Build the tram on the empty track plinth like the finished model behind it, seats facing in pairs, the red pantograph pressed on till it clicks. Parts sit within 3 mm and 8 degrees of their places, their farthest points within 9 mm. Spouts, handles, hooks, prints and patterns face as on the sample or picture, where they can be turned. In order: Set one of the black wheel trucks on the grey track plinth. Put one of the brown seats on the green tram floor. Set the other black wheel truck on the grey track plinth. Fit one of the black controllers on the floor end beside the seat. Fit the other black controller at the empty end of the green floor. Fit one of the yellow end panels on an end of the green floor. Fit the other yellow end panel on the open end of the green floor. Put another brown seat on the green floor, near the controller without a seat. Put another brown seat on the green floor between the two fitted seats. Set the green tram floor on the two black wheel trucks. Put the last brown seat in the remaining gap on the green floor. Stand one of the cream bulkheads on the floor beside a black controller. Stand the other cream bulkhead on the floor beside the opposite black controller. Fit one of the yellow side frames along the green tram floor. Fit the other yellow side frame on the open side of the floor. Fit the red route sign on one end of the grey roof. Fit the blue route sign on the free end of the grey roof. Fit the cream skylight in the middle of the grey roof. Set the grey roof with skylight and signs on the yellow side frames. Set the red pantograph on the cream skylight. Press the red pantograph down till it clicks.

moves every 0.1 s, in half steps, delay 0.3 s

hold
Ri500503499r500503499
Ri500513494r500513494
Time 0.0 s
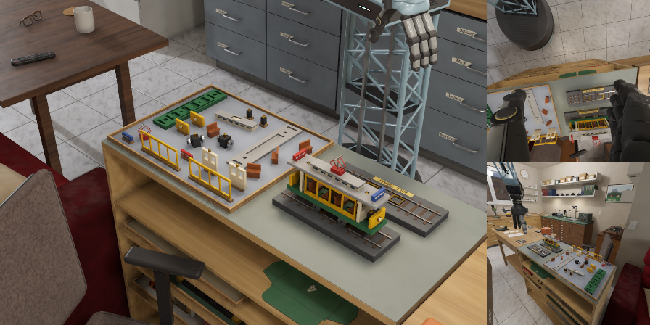C534 R600682657500600500555500417152t500408676i530590678m500590678r470590678e589549753

Ri500520490r500520490
Ri500527483r500527483
Ri500521485r500521485
Ri500513490r500513490
Ri500507494r500507494
hold
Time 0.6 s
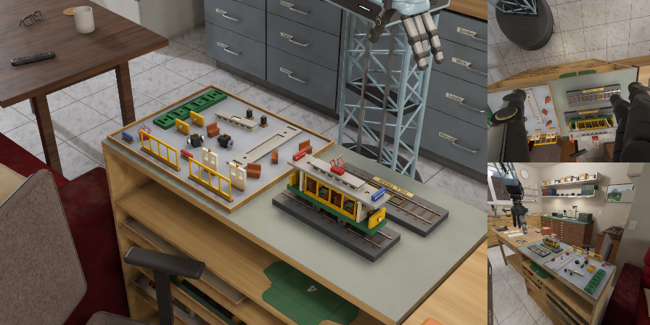C534 R600682657500600500555500417152t500407676i530615665m500590678r470615665e589549753

hold
R488502502t500504500m500497500
R470504504t500507500m500493500
R442510505t500510500m500490500
R418514507t500510499m500490499
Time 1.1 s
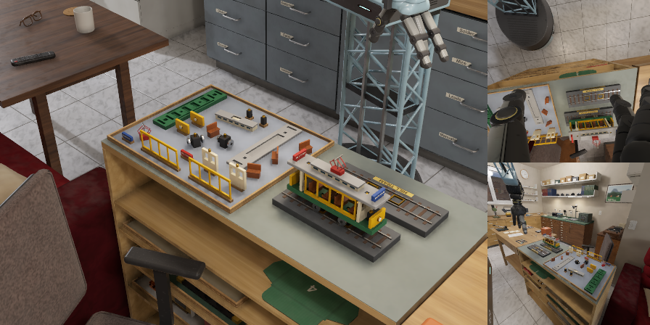C534 R600682657500600500555500417152t500407676i530625657m500590678r470625657e589549753

R400518509t500509499m500490499
R392518511t500508500m500490500
R390518511t500507500m500490500
R390518511t500506500m500490500
R390520511t500507500m500489500
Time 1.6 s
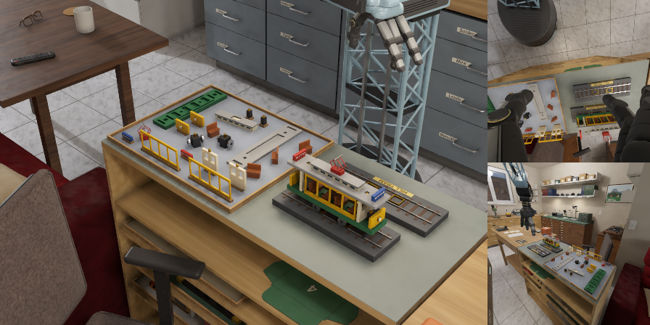C534 R581685659500600500555500417128t500422676i530625657m500574678r470625657e584549754

R390518511t500507500m500489500
R390518511t500508499m500489500
R390518511500500500500t500509499m500495500
R390520511t500509500m500495500
R390518509t500509500
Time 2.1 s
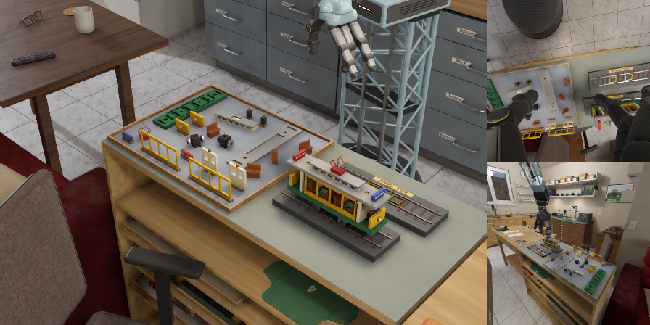C534 R553690662500600500555500417103t500432676i530625657m500558678r470625657e573552753

R398518511t500509500m500497500
R406516509t500502500i500498501m500492500r500498501
R424514507t500512499i500494505m500474496r500494505
R440510505t500499500i500501500m500501500r500501500
R460508506t500501500
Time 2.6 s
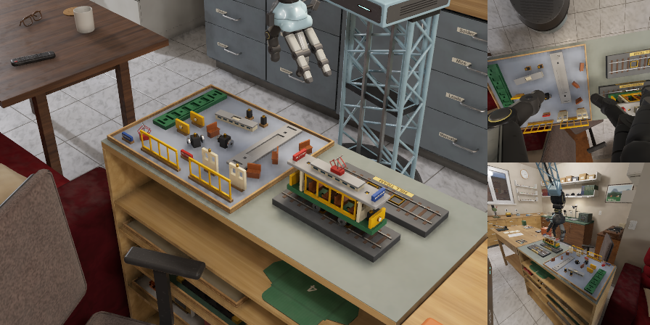C534 R526694665501600500555500417084t500444676i530625657m500551678r470625657e561556751

R474504502t500504500m500509501
R484502502t500502500m500504500
R492500502t500500501m500503500
R496500502t500498500
hold
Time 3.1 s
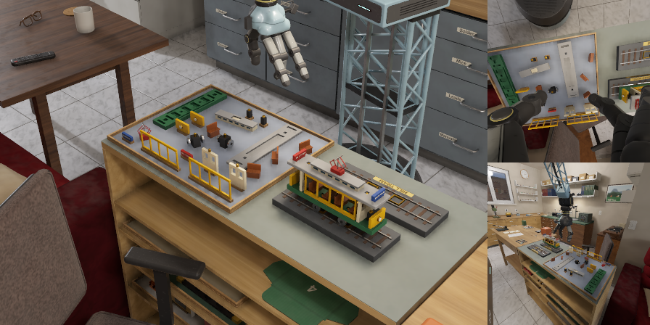C534 R514697666500600500555500417075t500449676i530625657m500547678r470625657e554560750

hold
R498500500m500499500
R486498500t500504500m500496500
R468500502500502500500t500508500m500493500
R446522503500506500500t500511500m500490500
R428548503498510498500t500511500m500489500
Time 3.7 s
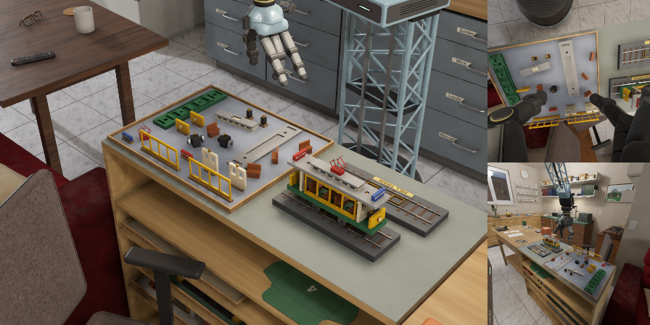C534 R513697666500600500555500417079t500447676i530625657m500550678r470625657e553560750

R418568505498512498500t500508499i500498502m500488498r500498502
R416572505498514500500t500501500i500499500m500499500r500499500
R418572505498514500500t500501500i500500499m500500501r500500499
R418570503496514500500t500507499i500499500m500491499r500499500e450552473
R414572505496514500500t500517496i500496503m500474493r500496503e448554477
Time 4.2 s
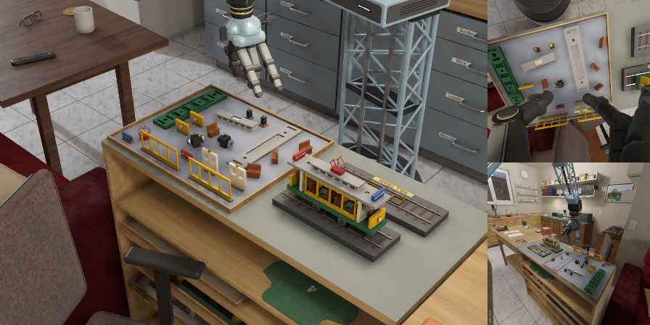C534 R497707667501600499549499413052t500460676i530624657m500535677r470624657e544566747

R416572507496516502500t500501500i500501500m500500501r500501500
R420570505496514502500i500501500m500510502r500501500
R428566505498514500500i500503498r500503498
R440558503498510500500t500496501r500501499
R456550502498506502500
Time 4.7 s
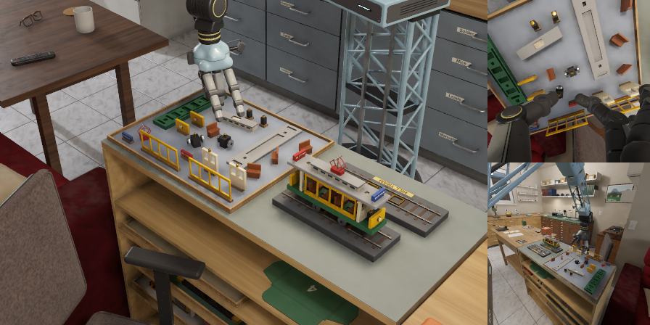C534 R475725668501600497537497407035t500467674i530623658m500526676r470623658e530581741

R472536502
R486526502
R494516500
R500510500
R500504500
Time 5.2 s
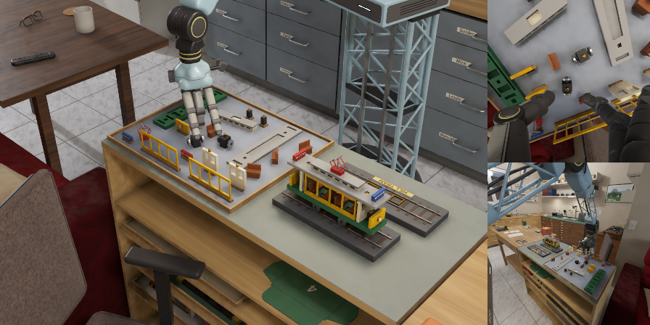C534 R463738669501600496532496405050t500462676i530625657m500535678r470625657e520593738

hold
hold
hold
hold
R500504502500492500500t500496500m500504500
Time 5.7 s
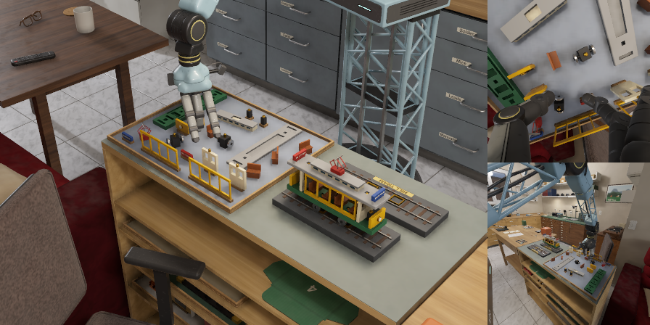C534 R463740669501600496532496405050t500462676i530625657m500535678r470625657e519595738

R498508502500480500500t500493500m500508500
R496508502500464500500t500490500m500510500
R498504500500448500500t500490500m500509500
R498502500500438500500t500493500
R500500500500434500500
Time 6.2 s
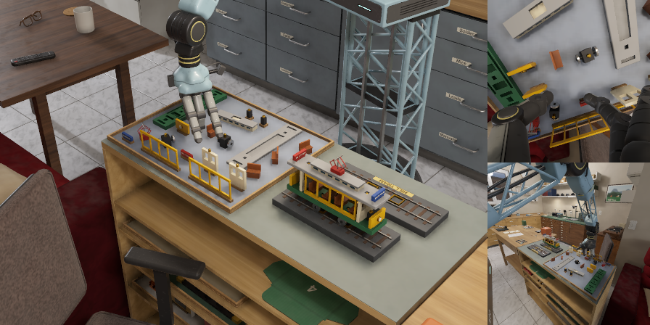C534 R462741669501600496540496409059t500458676i530625657m500540678r470625657e518596738

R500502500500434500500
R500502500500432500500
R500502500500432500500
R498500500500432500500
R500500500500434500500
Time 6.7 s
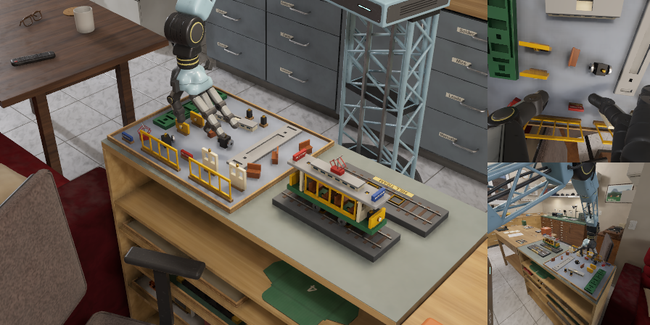C534 R462741669502600498583497444074t500450676i530625657m500547678r470625657e513598743

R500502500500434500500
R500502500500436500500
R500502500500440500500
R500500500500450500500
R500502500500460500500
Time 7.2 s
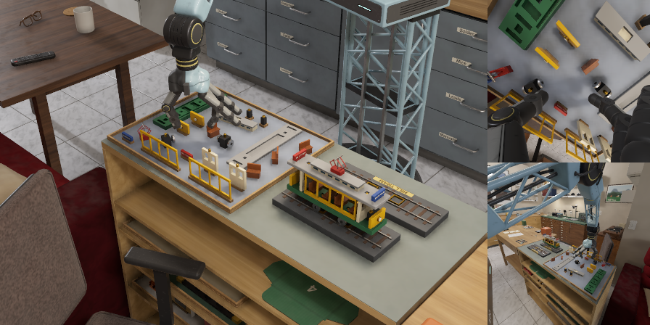C534 R462742669503600500600497501074t500450676i530625657m500547678r470625657e507602748

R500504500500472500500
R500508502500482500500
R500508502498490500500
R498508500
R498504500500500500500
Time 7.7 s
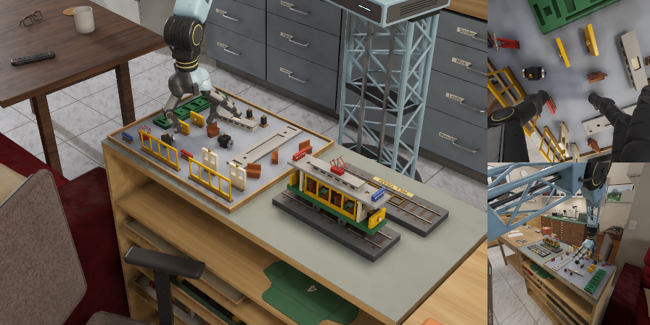C534 R462743669503600501593497538074t500450676i530625657m500547678r470625657e503604751

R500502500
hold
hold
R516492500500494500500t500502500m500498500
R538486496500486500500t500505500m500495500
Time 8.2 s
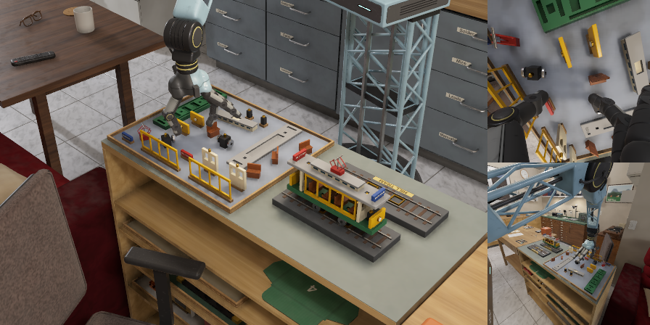C534 R462744670503600501591497540074t500450676i530625657m500547678r470625657e502606751

R562486495500466500500t500509500m500492500
R574494495502450500500t500506500m500495500
R572500495502448498500t500508499i500498502m500488498r500497502e516484492
R562500497502456498500t500501500i500499500m500499500r500500501
R548504499502472500500t500503500m500498501
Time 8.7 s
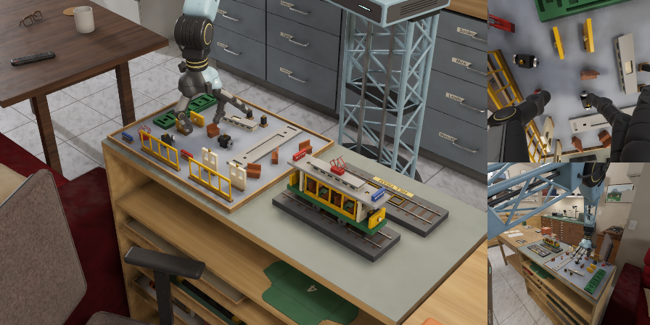C534 R471742669502600501584497555063t500455676i530625657m500542678r470625657e504602751

R532506498500486500500t500507499i500500499m500491499r500501500
R518508498t500518496i500499500m500472492r500495504
R508506500t500501501i500505495m500501501r500501500
R502504500
R500502500t500493502m500515504
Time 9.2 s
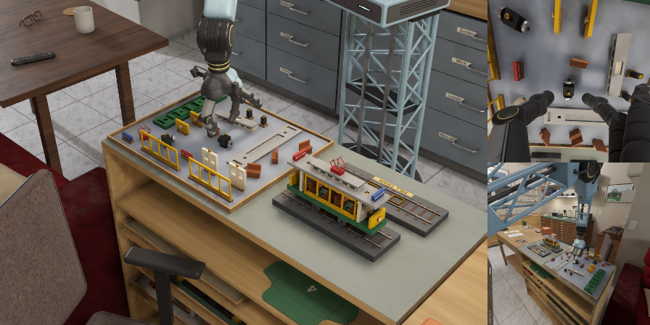C534 R483743668501600503566496575051t500461675i530620661m500535677r470624657e508599749

hold
hold
R500508500t500502500m500498500
R500518498t500505500m500495500
R500524498m500495500
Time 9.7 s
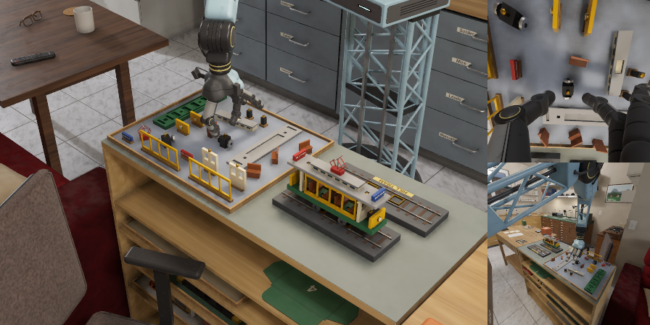C534 R484744668502600503565496576050t500463676i530619662m500536678r470625657e508599749

R498526500t500505500m500495500
R498524500t500505500m500495500
R500522500t500505500m500495500
R500518500t500505500m500495500
R500512500t500505500m500495500
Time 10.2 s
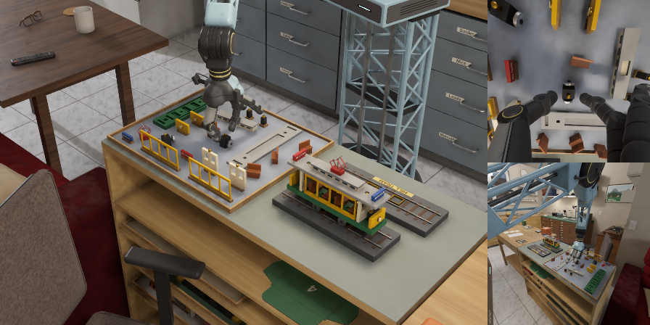C534 R484748667502600503565496576040t500467676i530619662m500531678r470625657e507602748

R500506500t500505500m500495500
Rt500505500m500495500
R500500502t500505500m500495500
Rt500502499m500496498
Rt500507497i500503498m500488495r500495504
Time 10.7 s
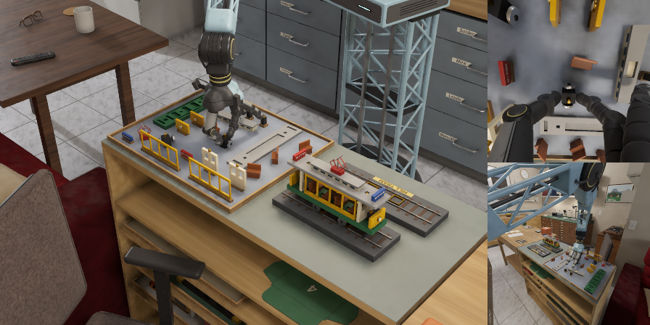C534 R484752667502600503565496575024t500475676i530619662m500523678r470625657e506605746

Rt500512495i500499501m500480492r500493506
Rt500514495i500495504m500479492r500492506
Ri500492506m500479492r500492506
R500496500i500492506r500492506
R502478498i500493505r500492505
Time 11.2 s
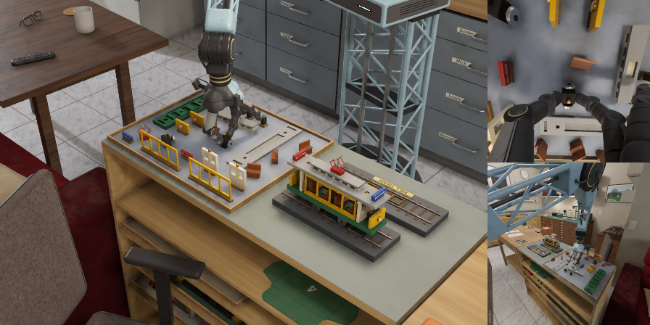C534 R484752667502600503565496575020t500477675i530619662m500520677r470620661e506605746

R508458496i500494504r500492505
R528440482500502500500r500492505
R550432467502508500500i500497502r500492505
R575444451504520500500i500497502r500492504
R589460443504532500500r500491504
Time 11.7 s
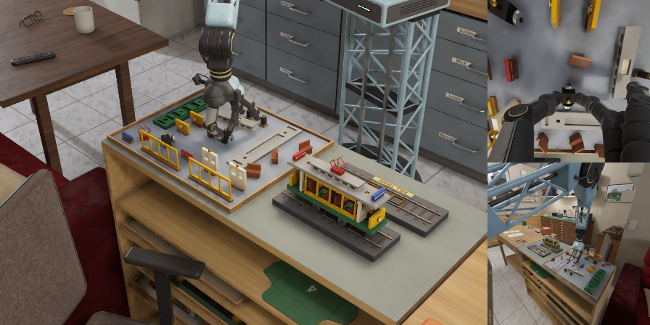C534 R485747667502600503566496575020t500477675i530608670m500520677r470607669e507602747

R595478439504540500500
R597486435504544500500
R599496437506546498500
R597500437506546498500
R595500437504546498500
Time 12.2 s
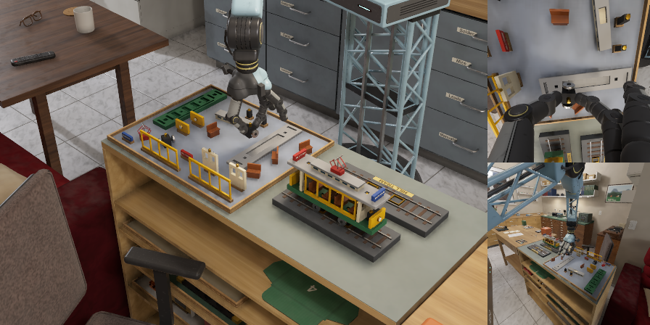C534 R502736655502600505580495560020t500477675i530605672m500520677r470596675e519594739

R597500437504546498500
R599500437504546498500
R597502437504546498500
R597502437504546498500
R597502437502546498500
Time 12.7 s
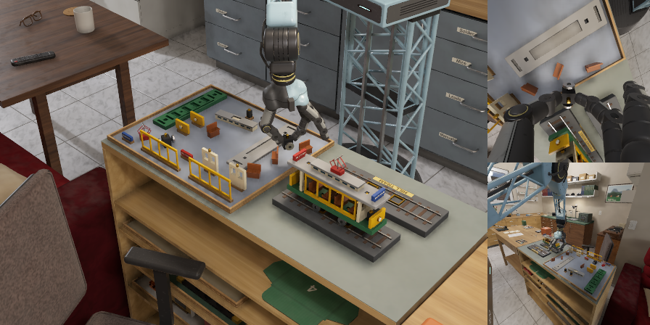C534 R527736638506600507597492523020t500477675i530605672m500520677r470595676e533596724

R597502439502546496500
R597500439502546496500
R595500439502546496500
R595500437502546496500
R597500437500546496500
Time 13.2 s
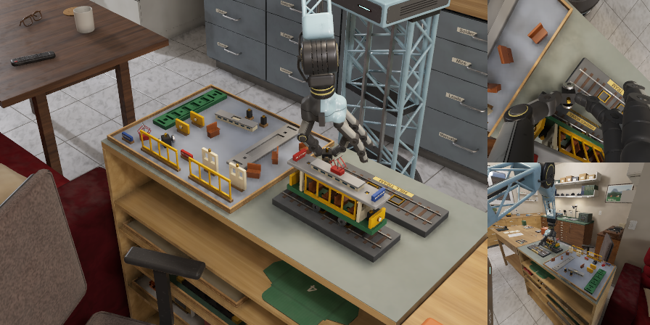C534 R554736620512599506597489477020t500477675i530605672m500520677r470595676e548601711

R595502439500544496500
R593506441500540496500
R589512443500534496500
R575522453498522498500
R554530465498510498500
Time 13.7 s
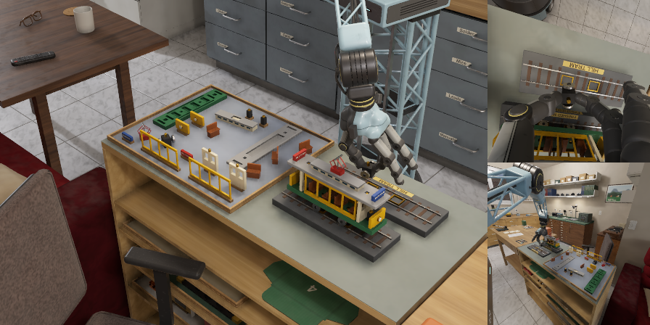C534 R579737604517598502580487441020t500477675i530605672m500520677r470595676e563607701

R532530480
R514526492
R504518498498500500500
R500510500
hold
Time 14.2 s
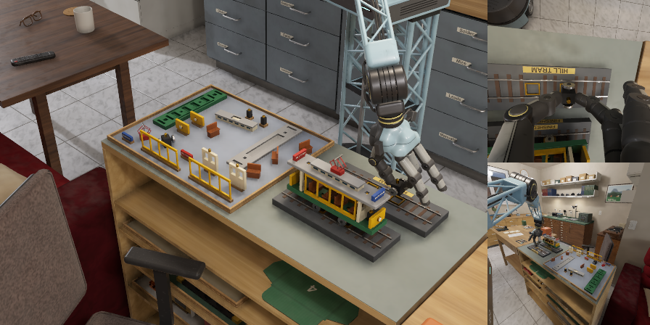C534 R593742594519598500571486430020t500477675i530605672m500520677r470595676e574616694

R500502502
R500500502
hold
hold
R498502502500502500500
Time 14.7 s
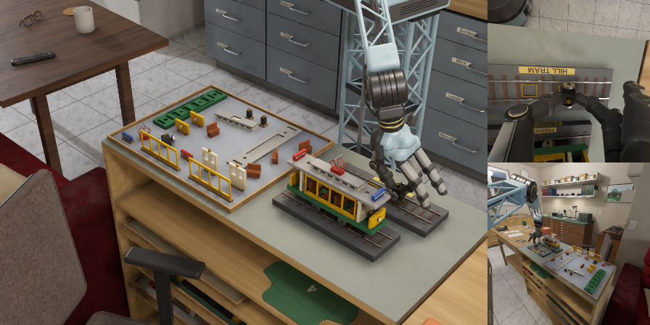C534 R594745594519598499571486431020t500477675i530605672m500520677r470595676e574618693

R496506502
R496508502
R498508502
R496508502500500502500
R494508502500500506500
R500508500498500514500
R506506502498500520500
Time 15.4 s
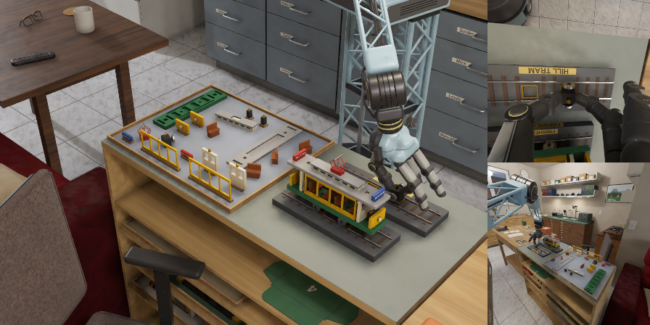C534 R593747594519598499570486430020t500477675i530605672m500520677r470595676e573619693

R510508504498500524500
R510506502498500522500
R506502502498500514500
R502502500
R500502500500500502500
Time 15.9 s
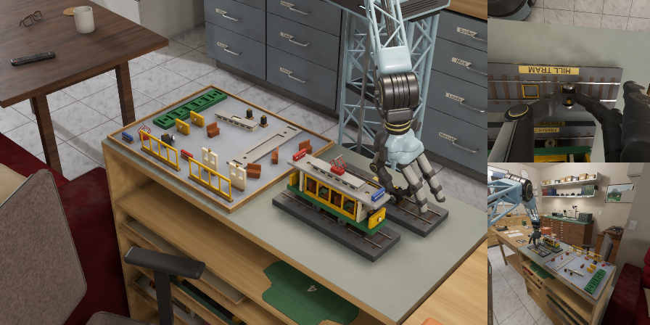C534 R594749594507600498571493430020t500477675i530605672m500520677r470595676e582617692

hold
Rt500511496m500484494
Rt500504499m500494498
R500500502t500499500m500500501
Rm500501500
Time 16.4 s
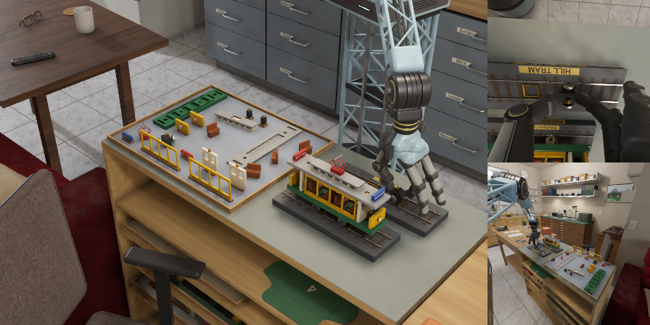C534 R594749594501600497571498430020t500477675i530605672m500520677r470595676e587616692

Rt500499500
R500500500
Rt500497500i500501499m500502500r500502499
R500496500t500493500i500507496m500507500r500510495
R500490500t500488500i500511492m500511500r500519490
R500472502t500488500i500512491m500512500r500518490
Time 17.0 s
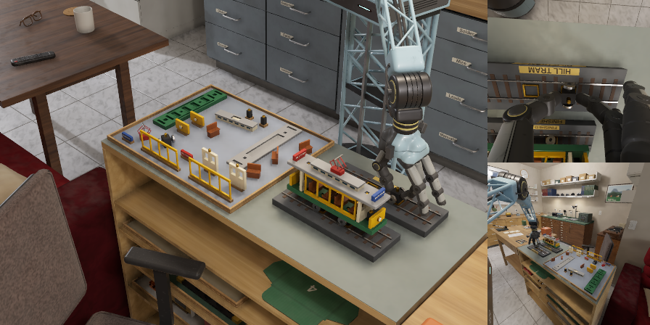C534 R594749594501600497571498430024t500475676i530605672m500523678r470595676e587616692

R496452504t500488500i500512491m500511500r500515490
R482432520500504500500t500491500i500510492m500509500r500511491
R466422540500512500500m500506500r500508493
R449428557500532500500r500505496e489412548
R439442569500554500500i500503497r500503498e495414550
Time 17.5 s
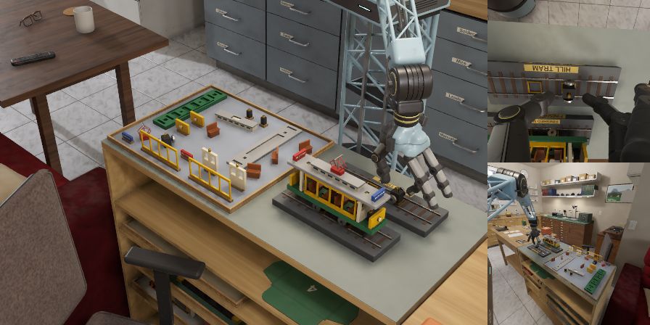C534 R594742595501600497571498430054t500460676i530620661m500537678r470617663e587612694

R433460575502568500500r500501499e497424548
R429470579502572498500e498432546
R429478579502574498500r500500499e500440544
R429482579500574500500i500504496r500504496
R429486579500572502500r500505496
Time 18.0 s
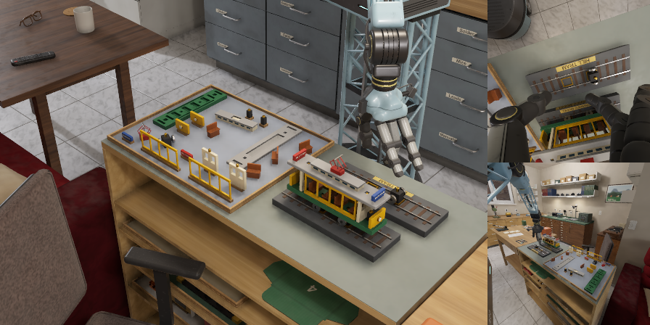C534 R580727611500600496538497408062t500456676i530622659m500541678r470623658e584592705

R429490581502572500500
R429494579502572500500
R429500579502572500500r500501499
R431510579500572500500
R433522577500572500500
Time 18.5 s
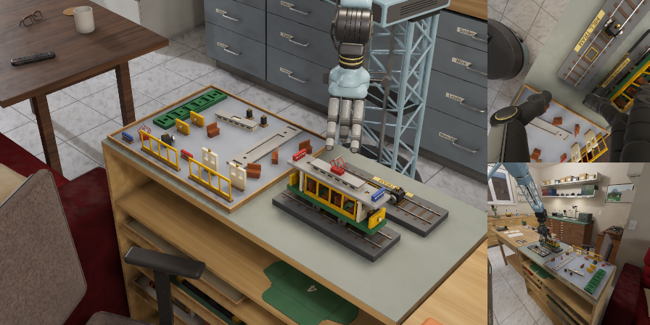C534 R562724632499600496473496404062t500456676i530622659m500541678r470624657e584578716

R437542571500566500500
R445560563502556500500
R460568546502534500500
R476566528500514502500
R490554514500502502500
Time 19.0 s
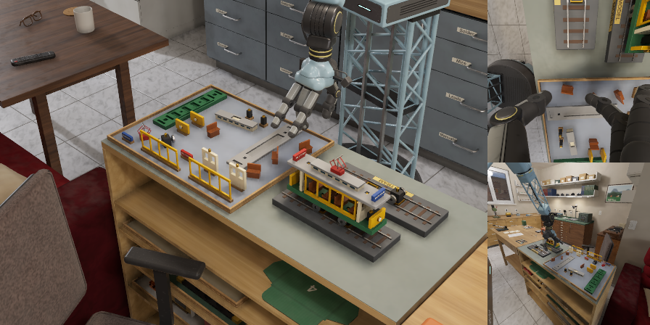C534 R546730651497600497422496437062t500456676i530622659m500541678r470625657e583573721

R498538506
R498522502
R498512502
R500506502
hold
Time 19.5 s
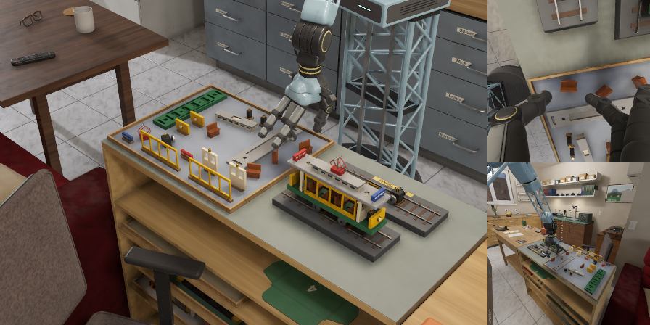C534 R541743656497600498416496446062t500456676i530622659m500541678r470625657e579580715

hold
hold
R500508498t500503500i500503498m500497500
R500516496t500505500m500495500
R502524496500500498500
R502524498t500505500m500495500
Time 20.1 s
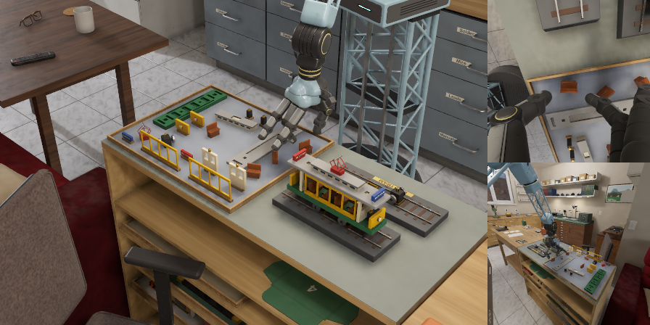C534 R541745657496600498416496446062t500456676i530622659m500541678r470625657e578581714

R500524500t500505500m500495500
R500522500t500505500m500495500
R500518500t500505500m500495500
R500510500t500505500m500495500
R500504500t500505500m500495500
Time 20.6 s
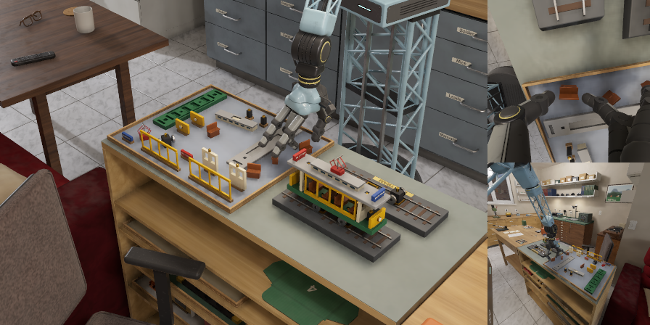C534 R541750656497600498416497446049t500462676i530625657m500535678r470625657e577585711

Rt500505500m500495500
Rt500505500m500495500
Rt500502499m500496499r500499500
Rt500507498i500495504m500488496r500496503
Rt500512496i500493506m500480493r500493506
Rt500514495i500492506m500479492r500492506
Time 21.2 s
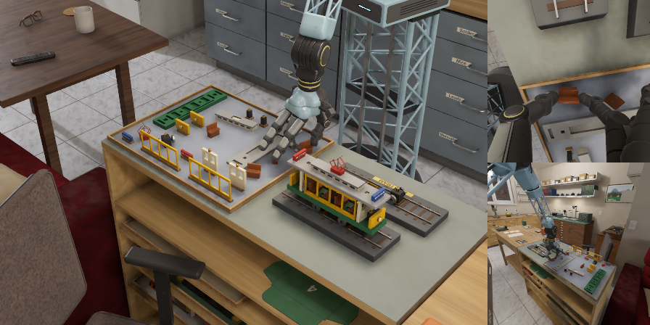C534 R541753656497600498416497446035t500469676i530625657m500528678r470625657e576587710

Rt500515496i500492506m500479493r500492506
R500496500t500515496i500492506r500492506
R500480500i500492505r500492505
R496460504i500492505r500492505
R480440518500502500500i500492505r500492505
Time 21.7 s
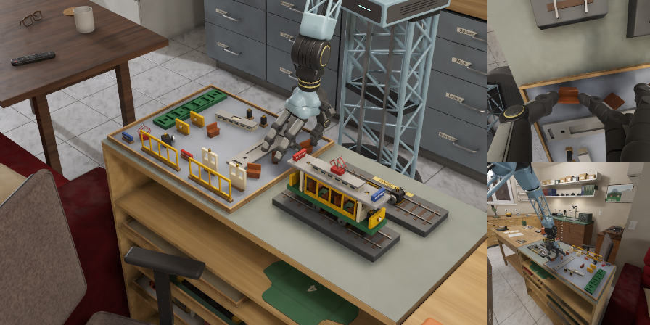C534 R541753656497600498416497446032t500471675i530616664m500526677r470615664e576587710

R462436538500508500500i500492505r500492505
R439452559502520502500i500492504r500492504
R427474573504534504500i500492504r500492504
R423492579506542504500
R419496579506546506500e494498504
